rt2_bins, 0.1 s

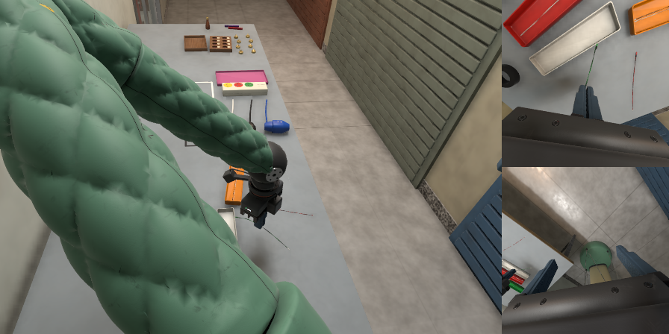R 640 32 371, 0 0 -100, 0 -100 0, 110. L 499 506 92, 0 0 -100, 99 -15 0, 1. Camera 34 334 751, 66 29 -69, 45 -89 5

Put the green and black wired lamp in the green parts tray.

0 128 128 128 128 128 128 0 116 137 128 128 128 114 243
